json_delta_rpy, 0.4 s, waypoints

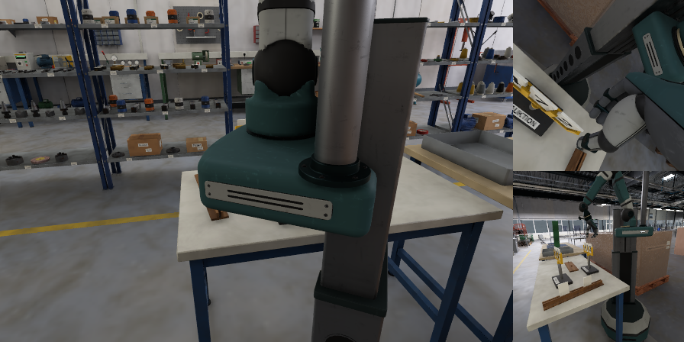R 151 -315 332, 25 -18 -95, -50 82 -29, 28, tips 15 10 125, 20 53 121, 5 52 119. Base. Camera -104 546 552, 34 -85 -39, -93 -37 -1

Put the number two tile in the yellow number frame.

{"arm": {"position": {"x": 49.7, "y": 24.5, "z": 29.5}, "rotation": {"roll": -4.9, "pitch": -3.3, "yaw": 15.2}, "grip": 0.82, "thumb": {"thumb_x": 0.0, "thumb_y": -10.0, "thumb_z": -0.1}, "index": {"index_x": 1.3, "index_y": 41.1, "index_z": 3.7}, "middle": {"middle_x": -0.7, "middle_y": 41.8, "middle_z": 6.5}}, "base": {"forward": 0.1, "left": 0.0, "turn_left": 0.0}}
